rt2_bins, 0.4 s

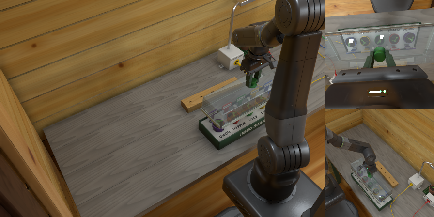R 385 -177 226, -1 0 -100, -3 100 0, 31. Base. Camera -254 555 1077, 61 -31 -73, -51 -86 -6

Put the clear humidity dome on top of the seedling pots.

0 128 127 126 128 128 128 255 128 128 128
